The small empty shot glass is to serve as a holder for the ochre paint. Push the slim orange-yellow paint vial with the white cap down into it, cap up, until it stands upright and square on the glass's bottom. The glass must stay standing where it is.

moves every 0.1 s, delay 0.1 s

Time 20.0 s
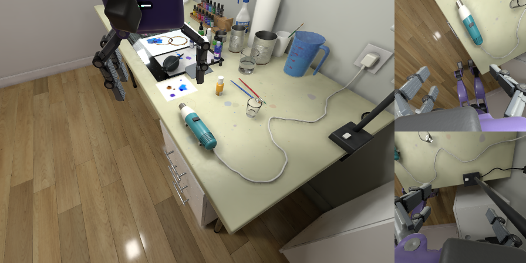C552 R606538333500600500599500514128e630509258 L481554320500600500599500514128e402507295 E492551

hold
E494490
E480465
E463435
E452416
E454419
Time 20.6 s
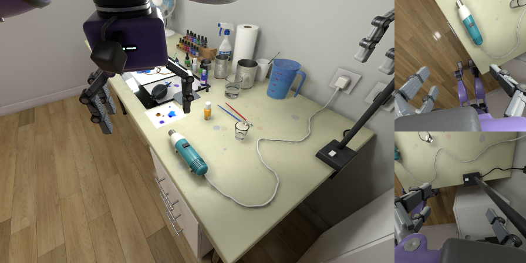C542 R596541342500600500597500524128e626512270 L473557317500600500597500524128e396510284 E486541

E468443
hold
hold
hold
hold
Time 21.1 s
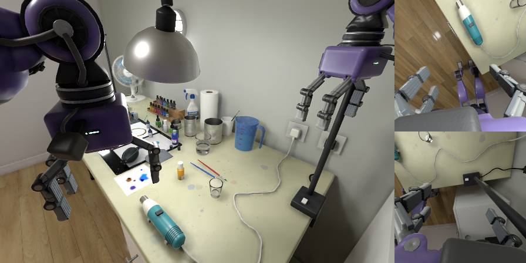C527 R579546353500600500593500537128e620516286 L461562311500600500593500537128e390515268 E478527

hold
hold
R490503499501500501460
R479508497502500502460
R468512498503500503460
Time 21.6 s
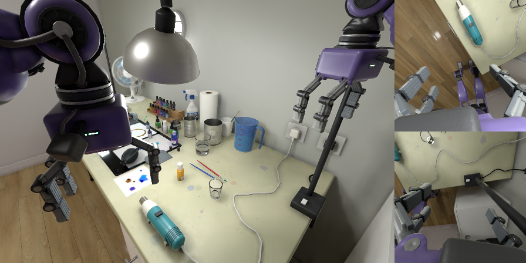C527 R575548353499600502593501537126e620517287 L461562311500600500593500538128e390515268 E478527

R460515500504500504460
R456518503506500505460
R455521505507500507460
R456522509507500508460
R457522512508501508500
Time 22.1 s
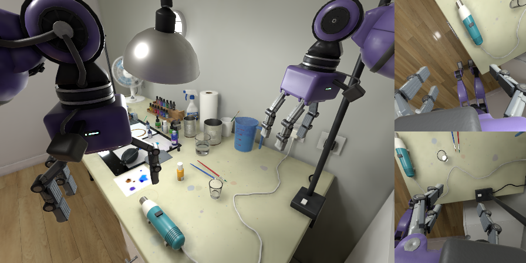C527 R551558355489599513593506538081e617517290 L461562311500600500593500538128e390515268 E478527

R457524514508501508500
R458524516509500508500
R458524517509500509500
R459524518509500509500
R459524518509500509500e486499513
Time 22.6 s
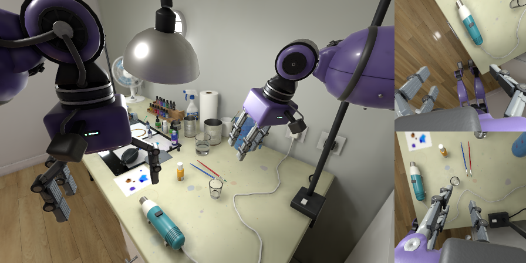C527 R528572364475593528591513538048e612519297 L461562311500600500593500538128e390515268 E478527

R459524518509500509500
R459522519509500508500
R460523520508500508500
R460521523508500508500
R462521525508500506500
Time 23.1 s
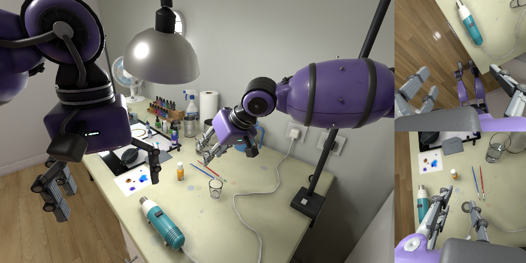C527 R505584374462583541589521540048e600519307 L461562311500600500593500538128e390515268 E478527

R463520527507501506500e468500521
R464519529506501505500e465498520
R466516531504500503500
R470515529502500502500
R477511524
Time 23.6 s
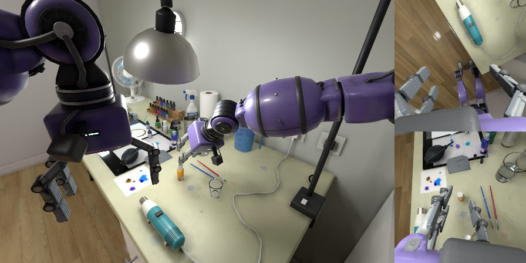C527 R486594390456576548588524542048e581521318 L461562311500600500593500538128e390515268 E478527

R484507518
R492503511
R498501504501500500500
hold
hold
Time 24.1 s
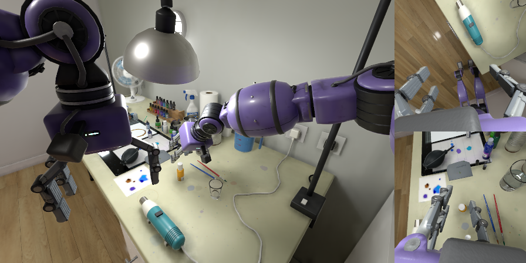C527 R481596395456576549588524542048e575522321 L461562311500600500593500537128e390515268 E478527

hold
R499509502
R499519504
R499524505
R499524504
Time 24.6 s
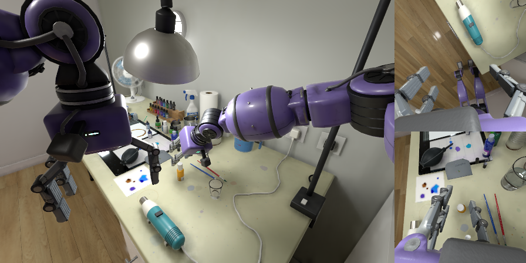C527 R481603396456576549588524542048e572525322 L461562311500600500593500538128e390515268 E478527

R500519502
R499512500
R500506500
hold
hold
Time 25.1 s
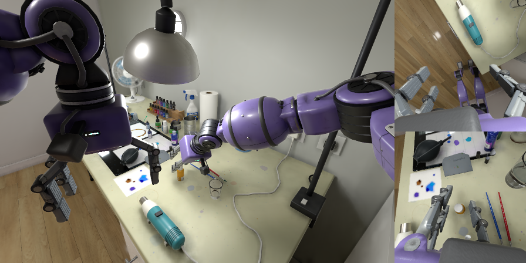C527 R481609397456575549588524542048e571527323 L461562311500600500593500537128e390515268 E478527

hold
R500500500500500500460
R500500500500500500460
R500500500500500500460
hold
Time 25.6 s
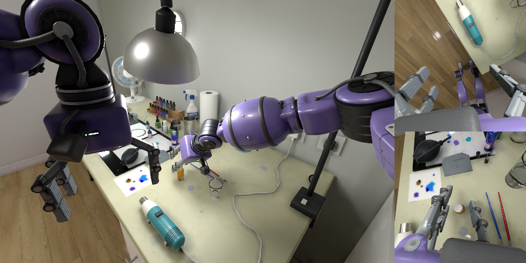C527 R481609397456575549588524542045e571527323 L461562311500600500593500538128e390515268 E478527

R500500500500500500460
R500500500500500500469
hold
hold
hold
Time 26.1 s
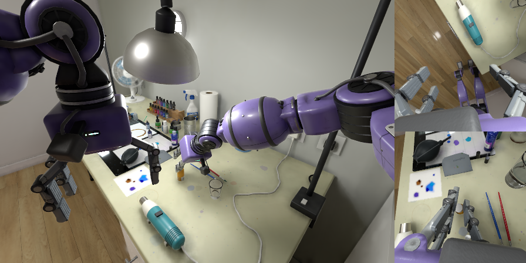C527 R481609397456575549588524542018e571527323 L461562311500600500593500538128e390515268 E478527

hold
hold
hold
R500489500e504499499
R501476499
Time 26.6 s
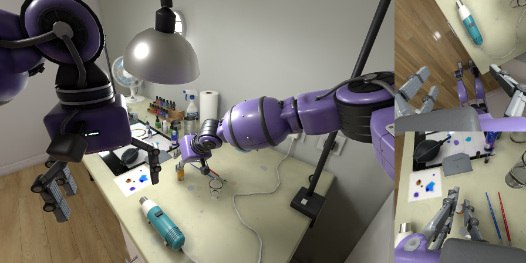C527 R481608397456575549588524542018e571527323 L461562311500600500593500538128e390515268 E478527

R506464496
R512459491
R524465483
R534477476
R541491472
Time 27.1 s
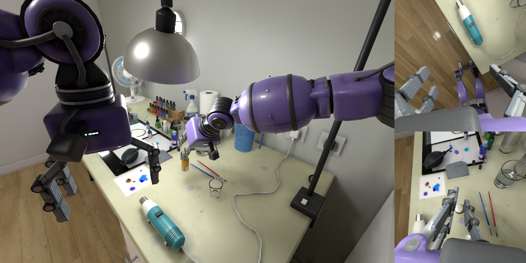C527 R491589390456575549588524542019e586519315 L461562311500600500593500538128e390515268 E478527

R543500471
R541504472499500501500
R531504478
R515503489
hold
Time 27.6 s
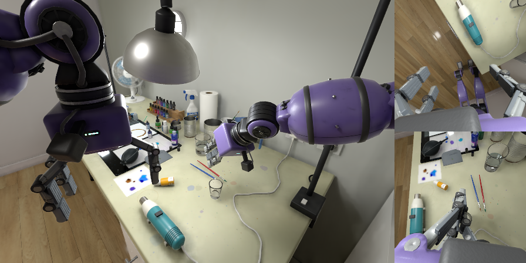C527 R509590377455575549587525542000e604519304 L461562311500600500593500538128e390515268 E478527

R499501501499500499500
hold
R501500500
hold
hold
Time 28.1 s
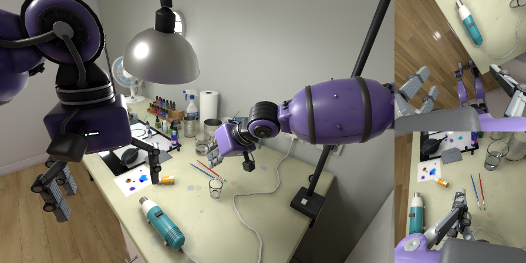C527 R509590377456576548588525541000e604519304 L461562311500600500593500537128e390515268 E478527

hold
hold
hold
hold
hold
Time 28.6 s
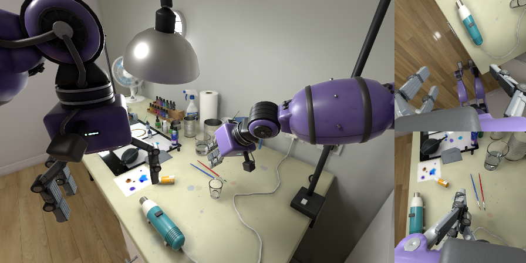C527 R509590377456576548588525541000e604519304 L461562311500600500593500538128e390515268 E478527

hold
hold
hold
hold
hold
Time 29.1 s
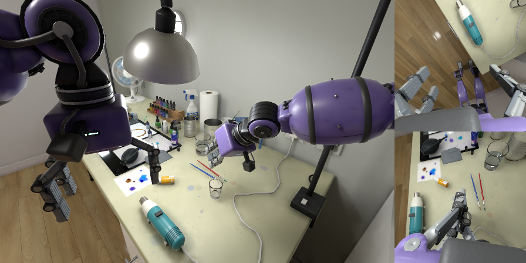C527 R509590377456576548588525541000e604519304 L461562311500600500593500538128e390515268 E478527

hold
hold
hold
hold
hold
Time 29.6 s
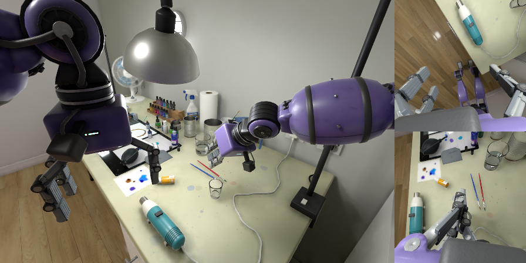C527 R509590377456576548588525541000e604519304 L461562311500600500593500538128e390515268 E478527

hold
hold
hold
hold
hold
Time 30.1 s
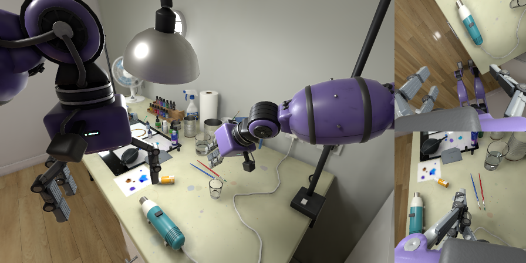C527 R509590377456576548588525541000e604519304 L461562311500600500593500538128e390515268 E478527

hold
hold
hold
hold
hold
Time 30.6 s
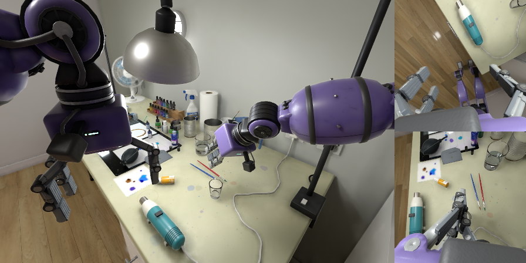C527 R509590377456576548588525541000e604519304 L461562311500600500593500538128e390515268 E478527

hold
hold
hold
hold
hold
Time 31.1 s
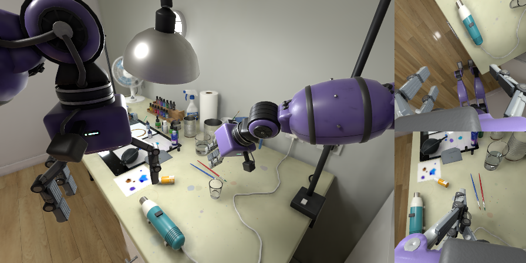C527 R509590377456576548588525541000e604519304 L461562311500600500593500538128e390515268 E478527

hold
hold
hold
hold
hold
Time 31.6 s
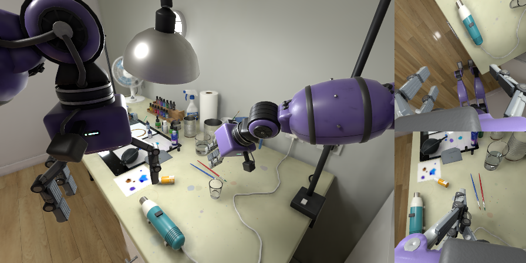C527 R509590377456576548588525541000e604519304 L461562311500600500593500538128e390515268 E478527

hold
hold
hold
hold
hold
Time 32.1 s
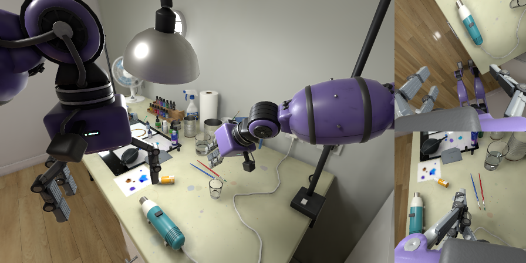C527 R509590377456576548588525541000e604519304 L461562311500600500593500538128e390515268 E478527

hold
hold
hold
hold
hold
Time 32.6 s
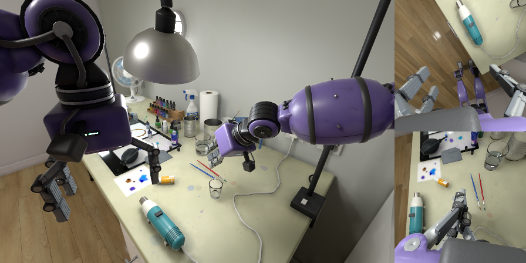C527 R509590377456576548588525541000e604519304 L461562311500600500593500538128e390515268 E478527

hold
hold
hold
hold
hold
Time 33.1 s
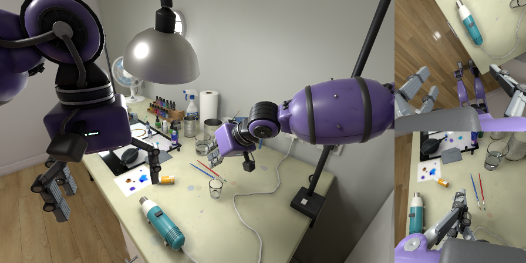C527 R509590377456576548588525541000e604519304 L461562311500600500593500538128e390515268 E478527

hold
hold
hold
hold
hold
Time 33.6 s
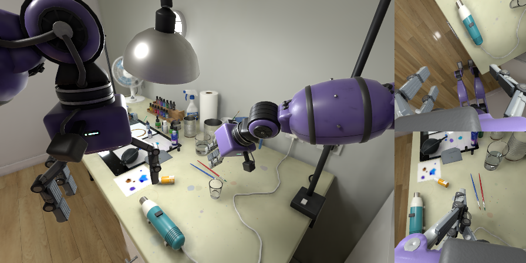C527 R509590377456576548588525541000e604519304 L461562311500600500593500538128e390515268 E478527

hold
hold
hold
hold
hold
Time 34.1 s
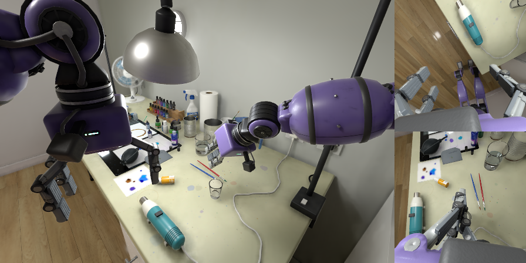C527 R509590377456576548588525541000e604519304 L461562311500600500593500538128e390515268 E478527

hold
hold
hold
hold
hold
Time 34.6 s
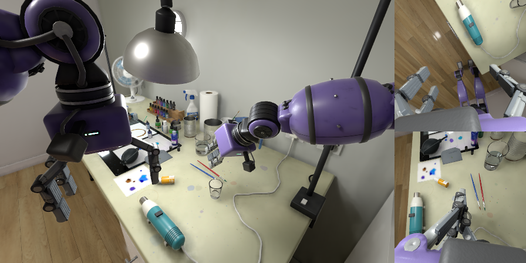C527 R509590377456576548588525541000e604519304 L461562311500600500593500538128e390515268 E478527

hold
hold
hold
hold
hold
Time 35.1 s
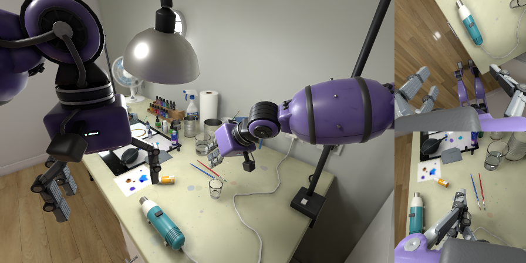C527 R509590377456576548588525541000e604519304 L461562311500600500593500538128e390515268 E478527

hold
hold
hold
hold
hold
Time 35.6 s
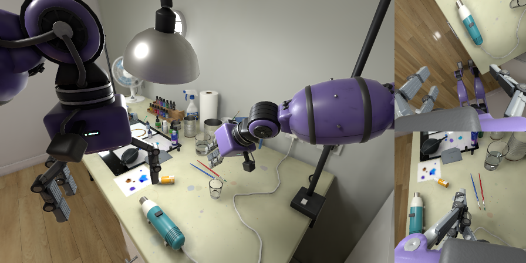C527 R509590377456576548588525541000e604519304 L461562311500600500593500538128e390515268 E478527

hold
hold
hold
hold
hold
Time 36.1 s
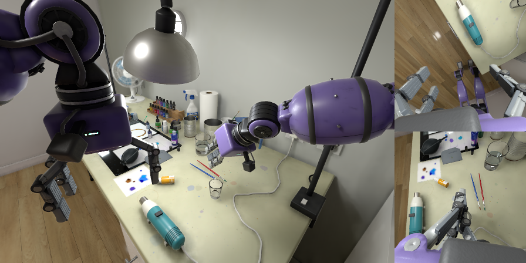C527 R509590377456576548588525541000e604519304 L461562311500600500593500538128e390515268 E478527

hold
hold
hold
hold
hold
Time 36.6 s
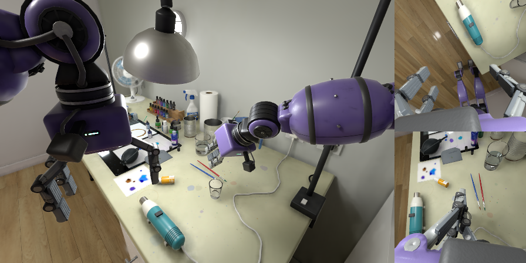C527 R509590377456576548588525541000e604519304 L461562311500600500593500538128e390515268 E478527

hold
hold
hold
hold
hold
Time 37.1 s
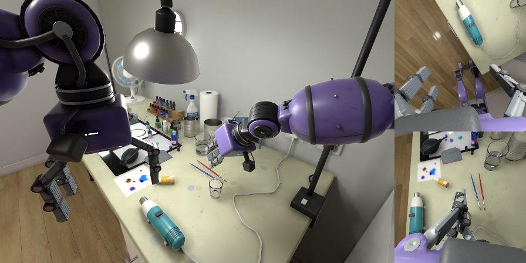C527 R509590377456576548588525541000e604519304 L461562311500600500593500538128e390515268 E478527

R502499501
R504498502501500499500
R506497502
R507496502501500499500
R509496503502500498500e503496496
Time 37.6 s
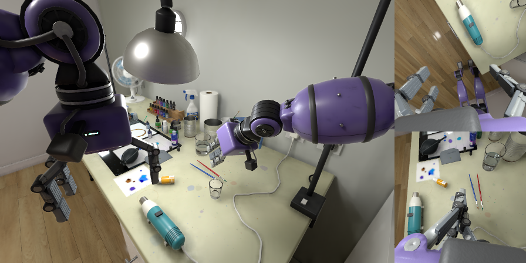C527 R511589378457576549588523542000e605519303 L461562311500600500593500538128e390515268 E478527

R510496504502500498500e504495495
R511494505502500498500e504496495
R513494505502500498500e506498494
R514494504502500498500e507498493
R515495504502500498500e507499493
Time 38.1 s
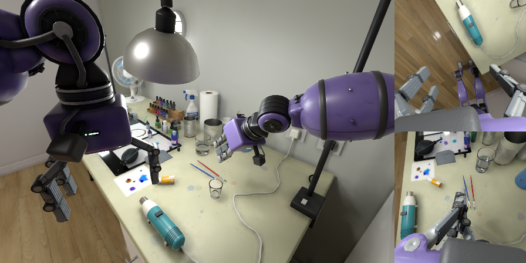C527 R517586380459575552589519543000e607517301 L461562311500600500593500538128e390515268 E478527

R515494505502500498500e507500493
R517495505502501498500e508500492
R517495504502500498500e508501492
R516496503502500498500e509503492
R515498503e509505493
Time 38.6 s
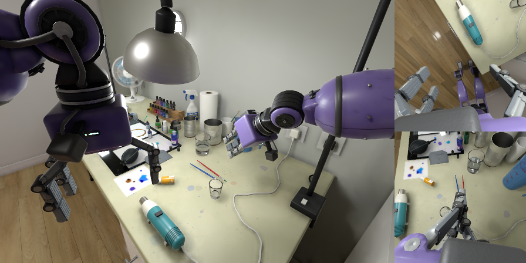C527 R527583383462574555589513543000e613518296 L461562311500600500593500538128e390515268 E478527

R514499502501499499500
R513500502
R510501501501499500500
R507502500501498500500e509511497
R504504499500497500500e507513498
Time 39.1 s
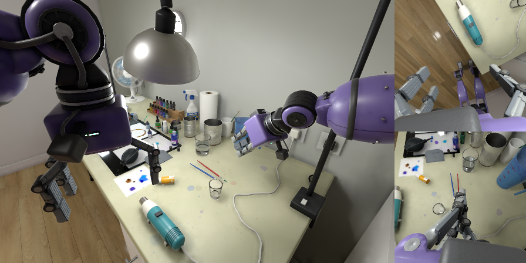C527 R533583384462574556589512545000e616521293 L461562311500600500593500538128e390515268 E478527

R501504499500496501500e507517499
R498507498499495501500e505516501
R495508497499495501500e502515503
R491507497500495501500e501515504
R488508496499494501500e500517506
